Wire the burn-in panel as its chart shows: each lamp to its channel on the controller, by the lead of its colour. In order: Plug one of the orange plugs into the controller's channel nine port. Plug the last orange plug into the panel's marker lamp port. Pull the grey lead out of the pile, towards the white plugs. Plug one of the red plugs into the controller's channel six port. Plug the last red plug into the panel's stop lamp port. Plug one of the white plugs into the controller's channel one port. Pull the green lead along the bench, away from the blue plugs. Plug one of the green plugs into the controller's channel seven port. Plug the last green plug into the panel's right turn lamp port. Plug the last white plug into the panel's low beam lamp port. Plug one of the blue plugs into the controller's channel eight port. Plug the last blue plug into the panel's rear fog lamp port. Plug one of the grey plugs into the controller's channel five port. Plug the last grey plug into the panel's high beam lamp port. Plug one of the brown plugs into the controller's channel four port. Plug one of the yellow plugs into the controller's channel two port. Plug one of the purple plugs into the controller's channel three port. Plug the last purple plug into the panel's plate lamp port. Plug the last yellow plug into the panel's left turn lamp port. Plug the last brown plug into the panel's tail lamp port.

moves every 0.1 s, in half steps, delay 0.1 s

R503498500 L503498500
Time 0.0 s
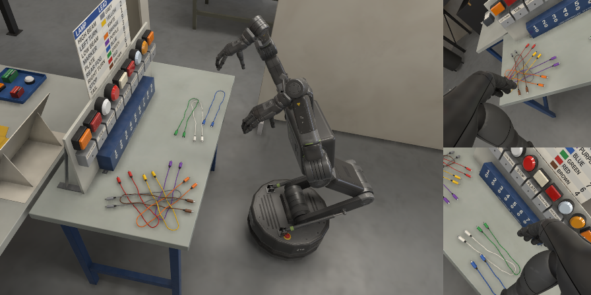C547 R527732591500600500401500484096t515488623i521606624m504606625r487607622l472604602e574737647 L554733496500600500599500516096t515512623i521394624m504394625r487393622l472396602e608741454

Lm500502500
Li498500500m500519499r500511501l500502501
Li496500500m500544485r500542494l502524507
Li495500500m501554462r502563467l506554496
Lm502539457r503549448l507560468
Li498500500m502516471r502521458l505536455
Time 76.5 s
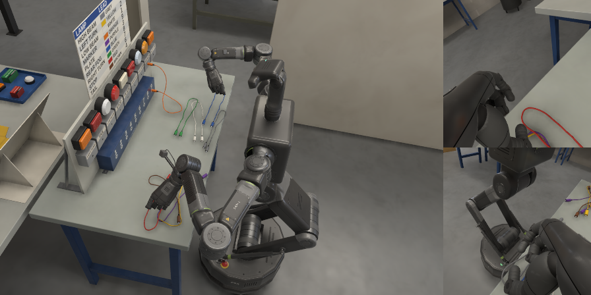C547 R524791619544589506516499401012t518528606i517566608m506544574r490541566l479539559e570745643 L459791440474595516556501583024t517480606i516426607m506457574r490460566l479461559e515754379

B499544500
B500537500
B500522500
R501508517498500501500
hold
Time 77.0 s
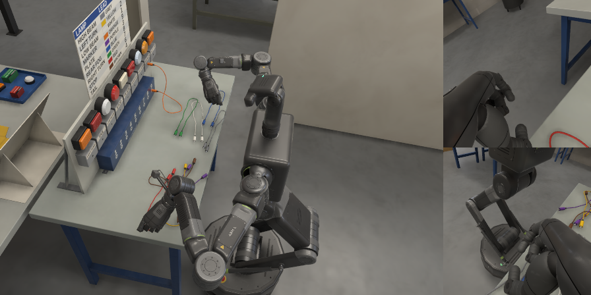C547 R520789596545589508517501401012t518528606i517566608m506544574r490541566l479539559e566745624 L455792416475595518556500583024t517480606i516426607m506457574r490460566l479461559e512754359

R502502509
hold
L500504487
hold
hold
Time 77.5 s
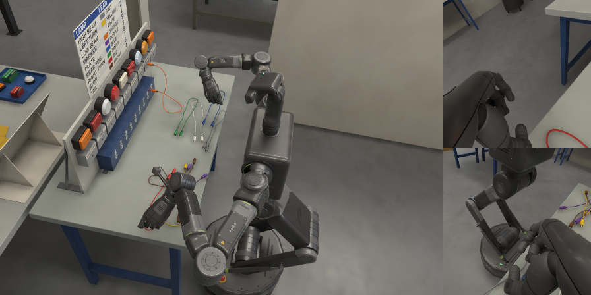C547 R520790599544590507517500401012t518528606i517566608m506544574r490541566l479539559e567745624 L456791419475595517556501583024t517480606i516426607m506457574r490460566l479461559e512754360

hold
hold
L506508508500496500500t500496500i500505500
L511520514500492500500
L513532523501486502500i500505500
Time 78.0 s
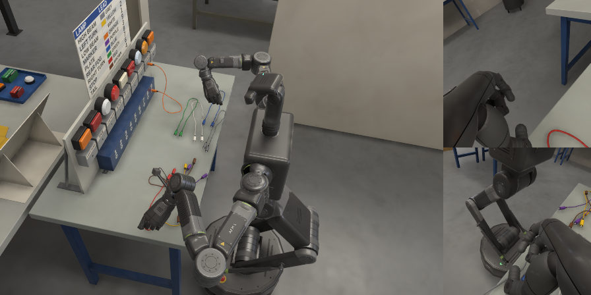C547 R520790598544590507517500401012t518528606i517566608m506544574r490541566l479539559e566745624 L456792419474595517556500583023t517480606i516427607m506457574r490460566l479461559e511754360

L514536530501482502500t501497500i501505500
L519540536501478502500e443522541
L522540537501476502500t500498500i500502500e440494540
L526542536501474502500t500498500e435464547
L533544535501472502500t500501500i500501500e429452559
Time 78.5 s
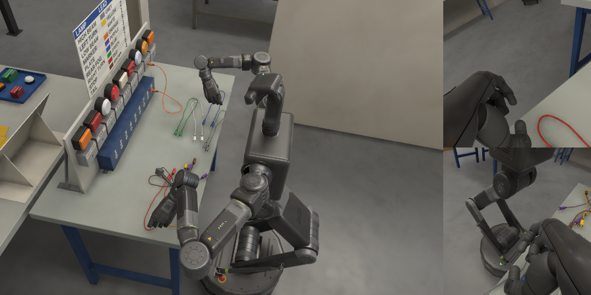C547 R520790598544590507517500401012t518528606i517566608m506544574r490541566l479539559e567745624 L460801427471595513541500591014t517474606i518434608m506457574r490460566l479461559e499758368

L540546534501472502500t500496498i501506498m500500498r500500499l500500499e430460569
L542546530500474500500t500500499i500501500m499500500r500500501l500500501e437476571
L538538526500480500500t500495499i500503499m500500499r500500499l500500499e450492566
L529530520500486500500t500500501i499497501m500500501r500500501l500500501e462494551
L518520513e476494534
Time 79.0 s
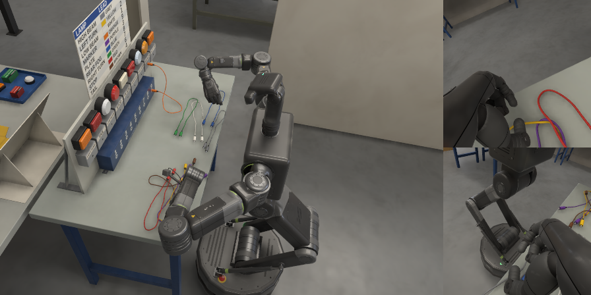C547 R520790598544590507517500401012t518528606i517566608m506544574r490541566l479539559e566745624 L470813435467594506520501598010t517472605i518437607m506457574r490460566l479461559e483750384

L509510505e490496516
Li500499500e497494503
hold
hold
hold
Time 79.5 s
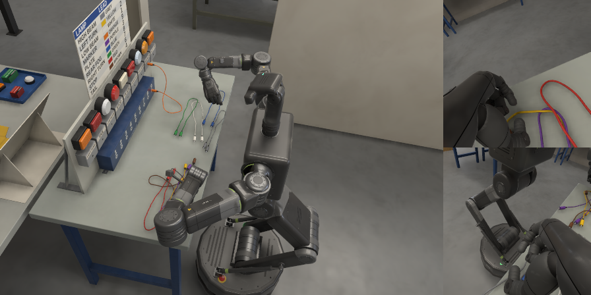C547 R520790598544589507517500401012t518528606i517566608m506544574r490541566l479539559e566745624 L472816437466594506517500599011t517472606i518434608m506457574r490460566l478461560e480749389

hold
hold
L499498496
hold
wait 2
L483508501501496502500e496494508
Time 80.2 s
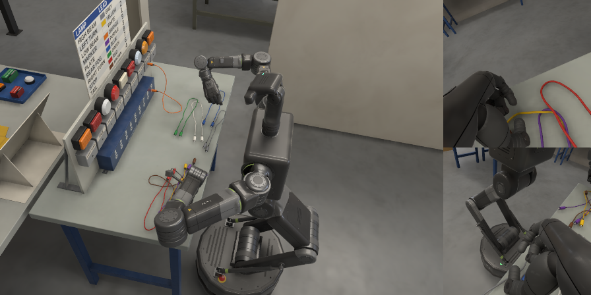C547 R520790598544590507517500401012t518528606i517566608m506544574r490541566l479539559e567745624 L472815437467594506517500598011t517472606i518434607m506457574r490460566l478461560e480748388

L467518503501494502500e491486518
L457532504500490500500e484480531
L457542504500490500500e482488532
L468540502501492502500
L487532500
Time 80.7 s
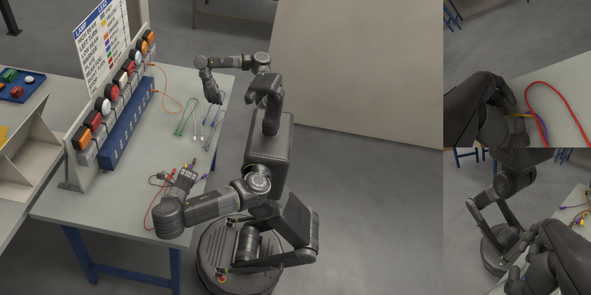C547 R520790598544590507517500401012t518528606i517566608m506544574r490541566l479539559e567745624 L463823438466594503511500599011t517472606i518434607m506457574r490460566l478461560e478745393

L500518497
L500504497500500500500
hold
hold
Lt500498501i500502501
Lt500496501i500505501
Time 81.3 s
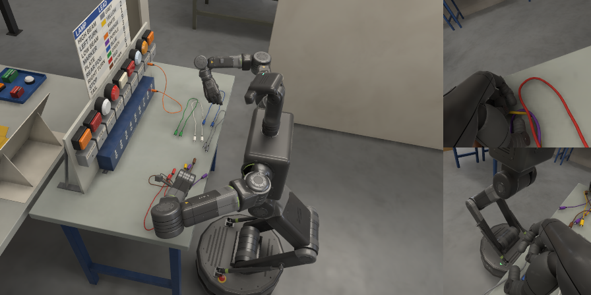C547 R520790598544590507517500401012t518528606i517566608m506544574r490541566l479539559e567745624 L463826438466594503510500600011t517472606i518434607m506457574r490460566l478461560e477747395

hold
Lt500496500i501505500
Li501506500
hold
Lt499498500i500505500
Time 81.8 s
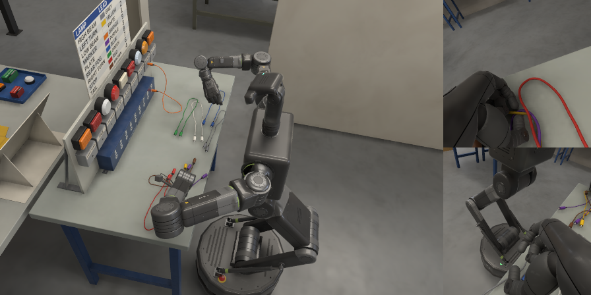C547 R520790598544590507517500401012t518528606i517566608m506544574r490541566l479539559e566745624 L463826438465594503510500600002t518467606i519442608m506457574r490460566l478461560e477747395

Lt499498500i500505500
Lt500497500i501505500
Lt500497500i501505499
Lt500496500i501505499
Li501505498
Lt500500499i500502499
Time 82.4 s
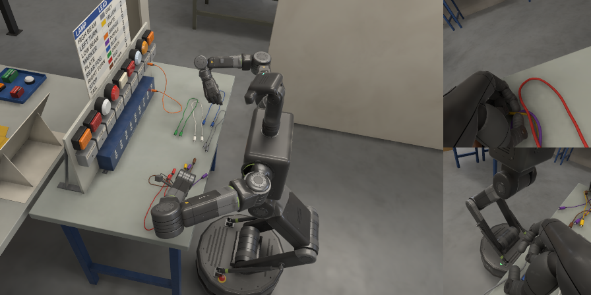C547 R520790598544590507517500401012t518528606i517566608m506544574r490541566l479539559e566745624 L463826438465594503510500600000t518464607i519448609m506457574r490460566l478461560e477747395

Lt501491494i502510493m500500498r500500498l501500498
Lt502482488i503518486m500500497r500500497l501500497
Lt503476483i505522481m500500497r500500497
Lt503476484m500500497r500500497l501500497
Lm500500497r500500497
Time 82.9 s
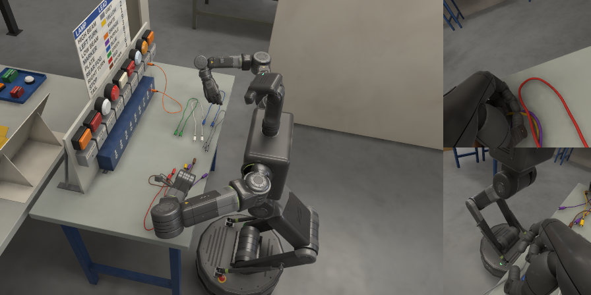C547 R520790598544590507517500401012t518528606i517566608m506544574r490541566l479539559e566745624 L463826438466594503510500600000t518463605i519449608m506457571r490460564l479461557e477747395

Li505522481m500500497r500500497l501500498
Lt503476483m500500497r500500497l500500498
Lm500500497l500500498
Lm500500497r500499497l500500498
R497498490500498500500 Lm500500497l500499498
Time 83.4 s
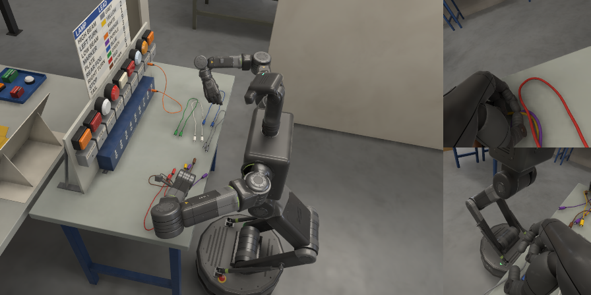C547 R520790598544590507517500401012t518528606i517566608m506544574r490541566l479539559e567745624 L463826438466594503510500600000t518462606i519449608m506456567r491460559l479461554e477747395

R490500475500496500500 Lm500499498
R478504453500490503500 Lm500499498r499499499l500499499
R468508431500484503500 Ll500499499
R458510413500478503500 Lm500499499r499499499
R455512403498472504500 Lr500498499l500499499
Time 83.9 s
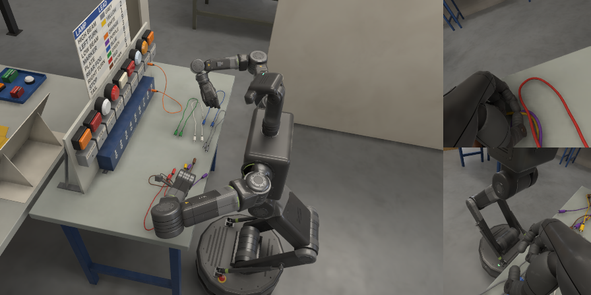C547 R516791590542590510524500403012t518528606i517566608m506544574r490541566l479539559e560744623 L463826438465594503510500600000t518462606i519449608m507455563r490459557l479459552e477747395

R451514398498468507500
R452514395498468507500e396482463
R452514395497466505500e390482450
R452514395497466505500
R453514397495466507500
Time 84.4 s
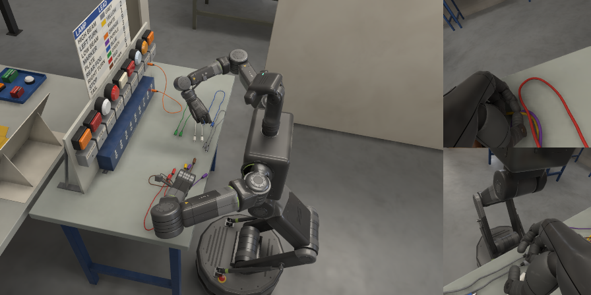C547 R503795565535592520549500413012t518528606i517566608m506544574r490541566l479539559e534740615 L463826438466594503510500600000t518462606i519449608m507455562r490457556l478458551e477747395

R453514397495464507500
R453512397494464505500
R453514397494464505500
R454514398494464505500
R454514398494464505500
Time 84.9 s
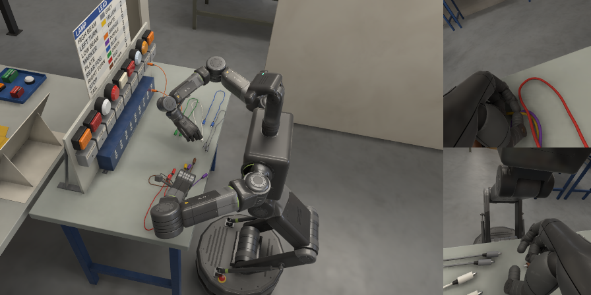C547 R489799539524594525574499433012t518528606i517566608m506544574r490541566l479539559e508741595 L463826438466594503510500600000t518462606i519449608m507455562r490457556l478458551e477747395

R454514398495464504500e436510388
R453516399495466504500e444508379
R454522401495466504500e455516377
R455530403494468505500
R460538409495470504500e476546381
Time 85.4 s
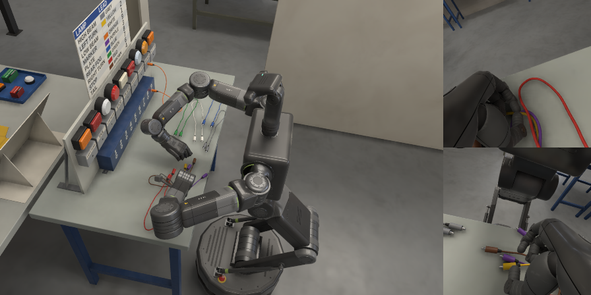C547 R476804513513596527591499459012t518528606i517566608m506544574r490541566l479539559e492744565 L462826438466594503510500600000t518462606i519449608m507455562r490457556l478458551e477747395

R465544421495474504500e487564395
R471544438497480503500e497564410
R480538459498488501500
R490524478
R497510493
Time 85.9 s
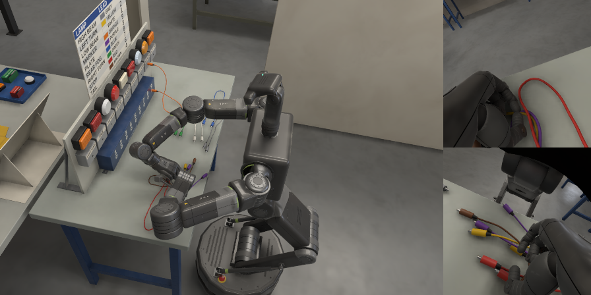C547 R467815494507596525598499479012t518528606i517566608m506544574r490541566l479539559e488757540 L462826438466594503510500600000t518462606i519449608m507455562r490457556l478458551e477747395

hold
hold
hold
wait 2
R503498503
R504498505
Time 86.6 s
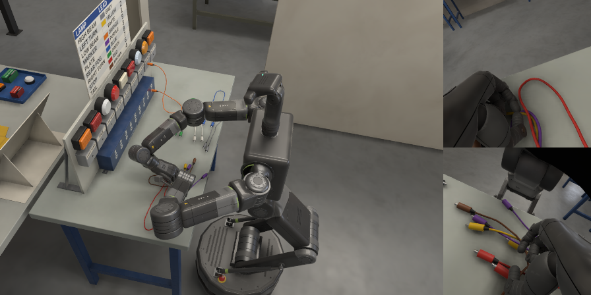C547 R466816493506597526598500479012t518528606i517566608m506544574r490541566l479539559e489758537 L462826438466594503510500600000t518462606i519449608m507455562r490457556l478458551e477747395

hold
hold
hold
R507506518498498501500
R509516537
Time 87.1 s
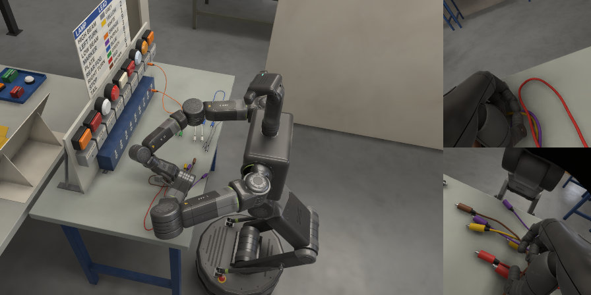C547 R466816494506597526598500479012t518528606i517566608m506544574r490541566l479539559e489758538 L462826438466594503510500600000t518462606i519449608m507455562r490457556l478458551e477747395

R510530548
R510538548
R508536532500498500500
R504530515
R503516503
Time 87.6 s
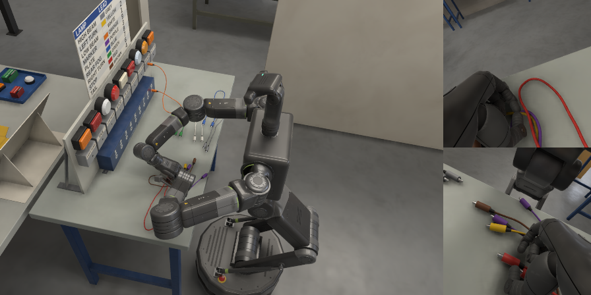C547 R468824503505597525598500480012t518528606i517566608m506544574r490541566l479539559e489761548 L462826438466594503510500600000t518462606i519449608m507455562r490457556l478458551e477747395

hold
hold
Rt500505500i501495500
hold
Ri501495500
Ri500495500
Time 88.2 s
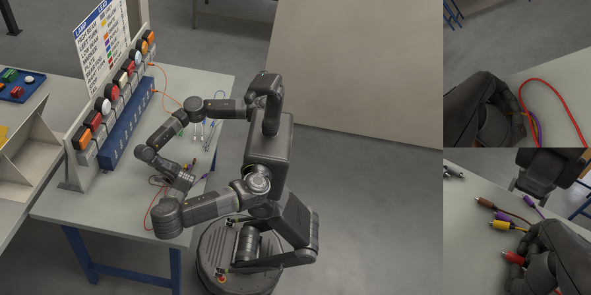C547 R468826504505597525598500481006t518532606i518562608m506544574r490541566l479539559e489762548 L462826438466594503510500600000t518462606i519449608m507455562r490457556l478458551e477747395

Ri500495500
Rt500498500i500499500
Rt500505497i501494496m500500499r500500499l500500499
Rt502514493i503487492m500500497r500500497l500500497
Rt502519490i503483489
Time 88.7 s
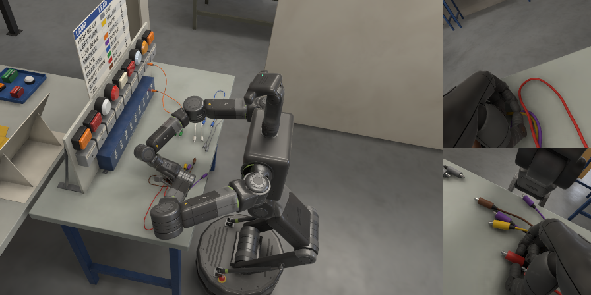C547 R468826504505597525598500481004t518532606i518558607m506544574r490541566l479539559e489762548 L462826438466594503510500600000t518462606i519449608m507455562r490457556l478458551e477747395

Rt502513493i501488492m501500497r500500497l501501497
Rt502510496i498490495m501500497r500500497
Rt503507497i501492497m500500497l501501498
Rt502508497m500500497r500500497l500500498
Rm500500497l500500498
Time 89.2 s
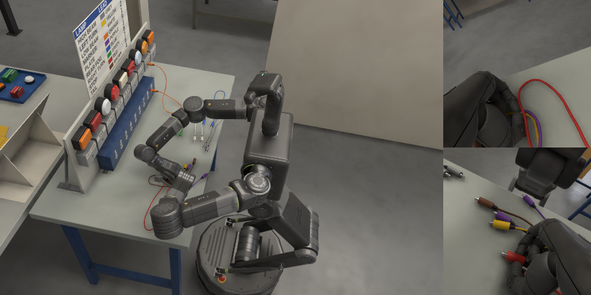C547 R468826504505597525598500481001t518534605i519557607m507544569r490540561l479540555e489762548 L462826438466594503510500600000t518462606i519449608m507455562r490457556l478458551e477747395

Rt501508496m500500497r500501497l500500498
hold
Rm500500497r500501498l500501498
hold
hold
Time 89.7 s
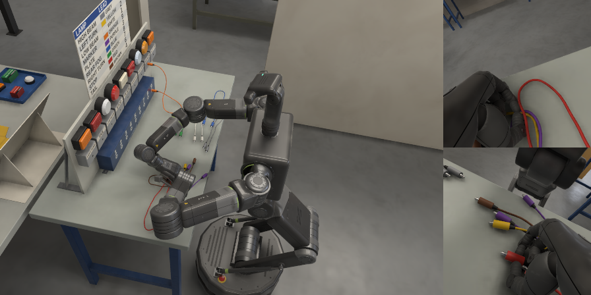C547 R468826504505597525598500481001t518534606i519558608m506544564r490541557l478541552e489762548 L462826438466594503510500600000t518462606i519449608m507455562r490457556l478458551e477747395

R503492507m500501499r500501499
R505480516
R508466535500500503500
R511456552500498503500
R515460570500498503500
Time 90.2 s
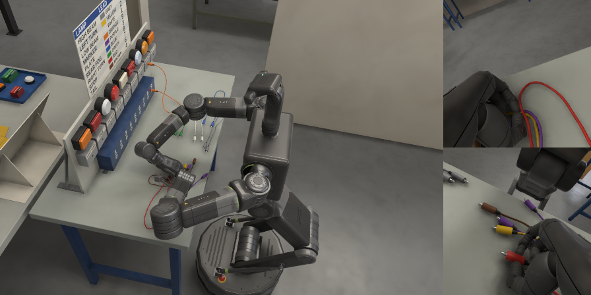C547 R469823507504597525598501481002t518534606i519558608m506545562r490542556l478541551e489760552 L462826438466594503510500600000t518462606i519449608m507455562r490457556l478458551e477747395

R517470582501496504500
R519484590501496504500t501509496i501490494r499501500e521466581
R518490593501496504500t502511495i502488493e523462574
R518494593501496504500t501510495i502490494e529470574
R518494593501496504500t501508496i501491495
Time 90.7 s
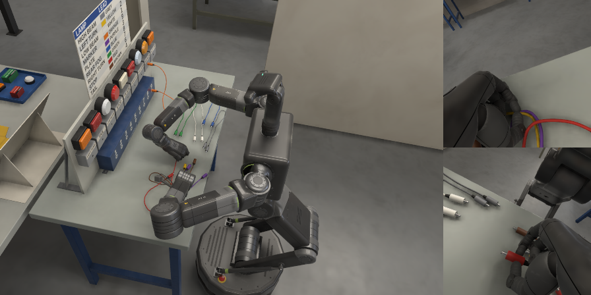C547 R473816527499597525599505484002t518534606i519557608m506545562r490543556l478541551e494751572 L462826438466594503510500600000t518462606i519449608m507455562r490457556l478458551e477747395

R518494593501496504500
R517494591501496504500
R517494591501496504500
R517494591501496504500
R518494593501496504500
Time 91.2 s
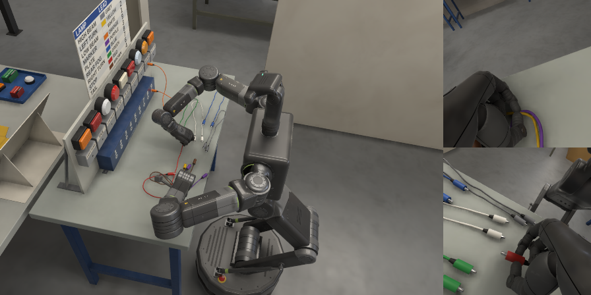C547 R477815551494596526599509488002t518534606i519557608m506545562r489543556l478541551e505748591 L462826438466594503510500600000t518462606i519449608m507455562r490457556l478458551e477747395

R520494592501496504500
R520494592502496506500
R519494590502496506500
R517494591502494506500e556488545
R516494590501494504500
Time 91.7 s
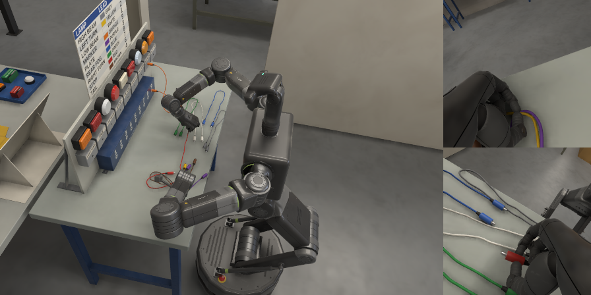C547 R482814575488596526599514492002t518534606i519557608m506545562r489543556l478541551e519746606 L462826438466594503510500600000t518462606i519449608m507455562r490457556l478458551e477747395

R517494591501496504500
R520494592502496506500
R519494590502496506500
R519494590501494507500t502508497
R517494591
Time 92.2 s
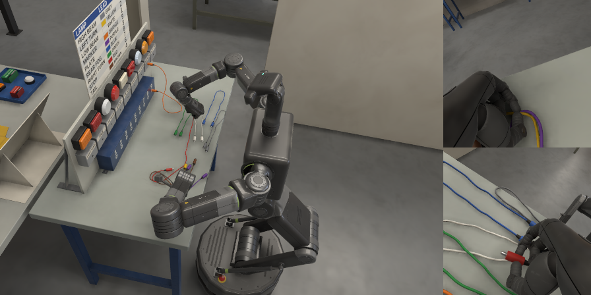C547 R486813598483595526598519496002t518534606i519557608m506545562r489543556l478541551e534745616 L462826438466594503510500600000t518462606i519449608m507455562r490457556l478458551e477747395

R519494590502496506500
R519494590502496506500
R517494589501494507500t501509495
R516494590499494506500t501508496
R516494590501496504500e539498510
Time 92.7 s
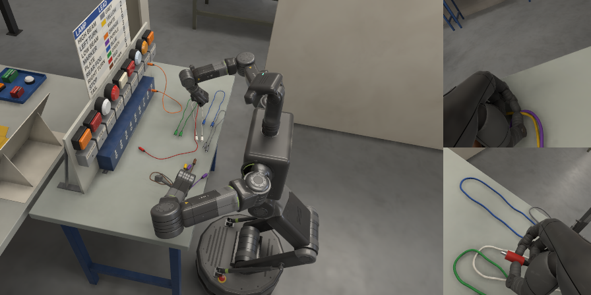C547 R490812622476594525597524500002t518534606i519557608m506545562r489543556l478541551e549746621 L463826438466594503510500600000t518462606i519449608m507455562r490457556l478458551e477747395

R517494589502496506500e535496508
R517492589502496506500
R517494589501496504500t501509496
R517494589501496504500
R517494589499496506500
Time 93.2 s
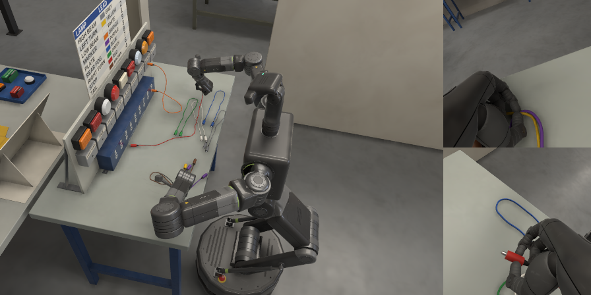C547 R494811646471593524596528504002t518534606i519557608m506545562r489543556l478541551e558746623 L463826438466594503510500600000t518462606i519449608m507455562r490457556l478458551e477747395

R517492589501496507500t502511495i502489493
R517492591502496506500t502513493i502487492
R517492589501496504500t502515492i502485490
R514494578501498504500t502517491i501483489
R513494567503498503500t503519490i503482488
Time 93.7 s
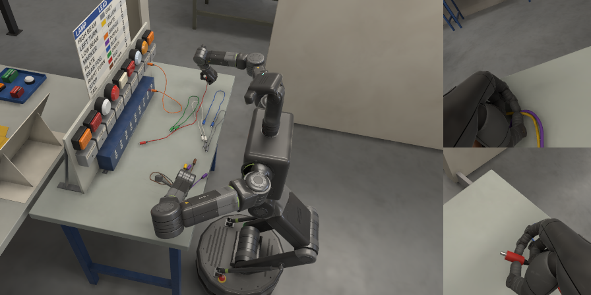C547 R499810669466592522594533507001t518535605i520557608m506545562r489543556l478541551e560747623 L463826438466594503510500600000t518462606i519449608m507455562r490457556l478458551e477747395

R509494549
R505496529
R502496512t502516491i503484490
Rt502512494i503488493r500501499
Rt501507497i501492496m500501499l500501499
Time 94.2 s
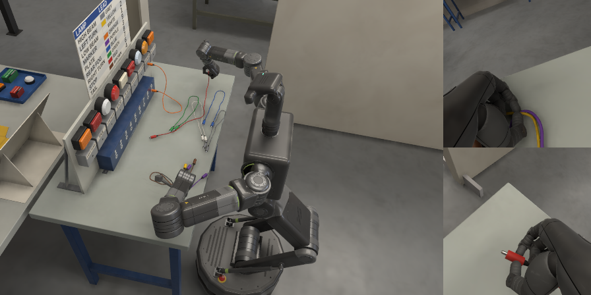C547 R501810681465591522594534508001t518535605i519557607m506545562r489543556l478541551e557747623 L463826438466594503510500600000t518462606i519449608m507455562r490457556l478458551e477747395

hold
R502498499i502492495
R499498496m500500501l501500500
R496496485
R491494469500498500500
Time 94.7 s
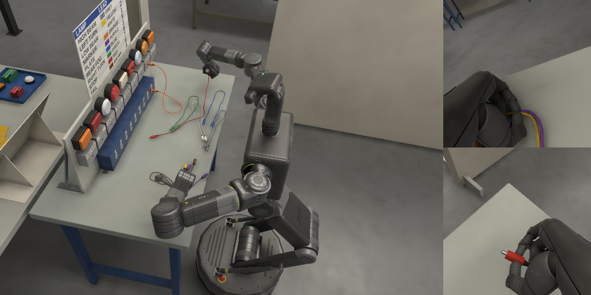C547 R501810681465591523594534508002t519534606i519557608m506546562r490544555l478542550e557747623 L463826438466594503510500600000t518462606i519449608m507455562r490457556l478458551e477747395

R485490446500494500500
R477490423502486499500
R471488406504478499500
R466486394506470498500t501510495i502489494r500499500l500499501
R462486389506466498500t501512494i502488493
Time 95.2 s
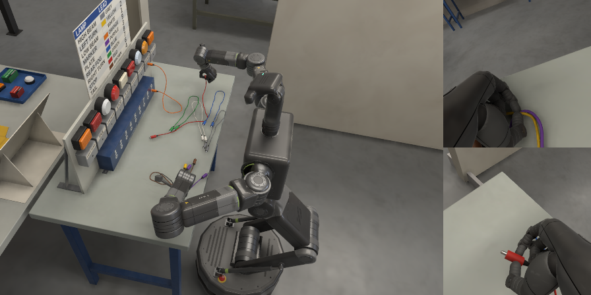C547 R496808666464591521593533517002t519534606i519557608m506546563r490544555l478542550e561747623 L463826438466594503510500600000t518462606i519449608m507455562r490457556l478458551e477747395

R462488389506464498500t501514493i501486491
R458490393506462498500t502516491i499484489e486490498
R455490395506460498500t504518490i500483488e472486497
R446492397507460499500e462484494
R441496401506460501500t503514493i502486491r500501500
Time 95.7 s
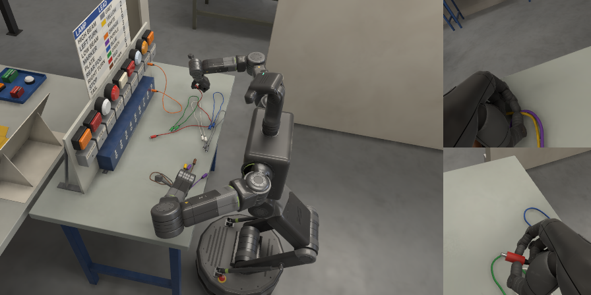C547 R485806639459590514582530548001t517535605i519557607m506546563r490543556l478541551e559745623 L463826438466594503510500600000t518462606i519449608m507455562r490457556l478458551e477747395

R435496406507458502500t502510496i502490495m500500499r500501499l500501499
R431498407507458502500t501507497i501492496
R427500409507458502500i501492495
R424500412507460502500t501508496l501500500
R423502413508460504500
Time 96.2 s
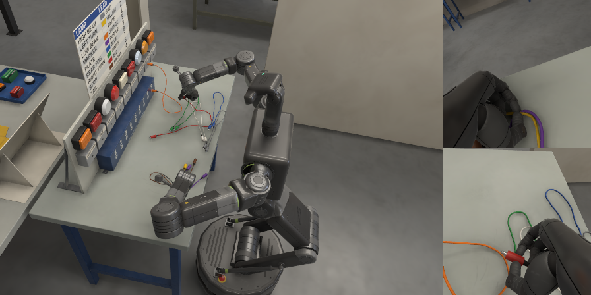C547 R468806615456589504559526576002t519534606i518557608m506546562r490544555l477542550e545743620 L463826438466594503510500600000t518462606i519449608m507455562r490457556l478458551e477747395

R421502417507460505500e434492469
R419508421507462505500t501509496i502491495m500500501r500500501e432494463
R417514428505464506500t501511495i502489494l500499501e432502460
R419526444504470505500t502513494i503487492e442508462
R426534465503476503500t502515492i503485491
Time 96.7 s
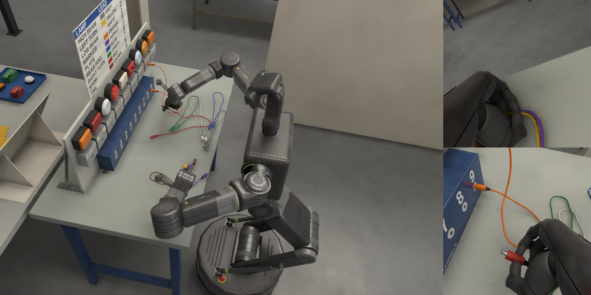C547 R446808594453588494529522593002t519534606i518557608m506546562r490543556l478542550e526742611 L463826438466594503510500600000t518462606i519449608m507455562r490457556l478458551e477747395

R443532484503484503500t502517491i504484490
R465526498t502519489i504482488
R483514504
Rt502516491i503484489
Rt502512495i503488493m500500499r500500499l501501499
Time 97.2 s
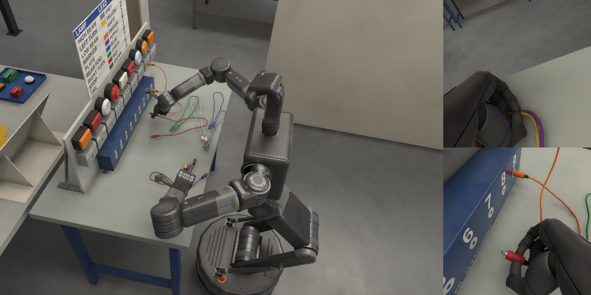C547 R433815589453587489517521596001t518535605i519557607m506546563r490543556l478541551e517746604 L463826438466594503510500600000t518462606i519449608m507455562r490457556l478458551e477747395

Rt501507497i501492495
hold
hold
Rm500500501l500500501
R503496497
hold
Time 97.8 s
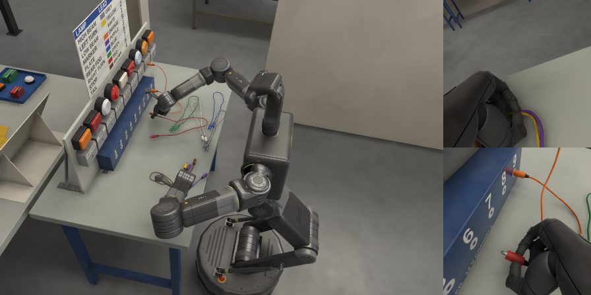C547 R433816589452587489517521596002t519534606i518557607m506546562r490543555l478542550e517746605 L463826438466594503510500600000t518462606i519449608m507455562r490457556l478458551e477747395

hold
R497498500
R478500502498496494500
R460500504498494488500
R451500506500494490500
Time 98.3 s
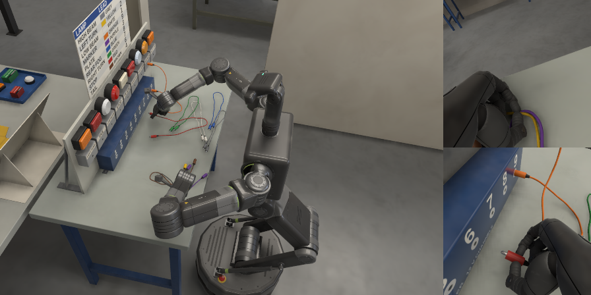C547 R431816590454588488516521596002t519534606i518557607m506546563r490543555l478542551e516746604 L463826438466594503510500600000t518462606i519449608m507455562r490457556l478458551e477747395

R458500505501496494500t501509496i502491495
R470500504t501508496
R481496502
R488496502500500500500
R491496502
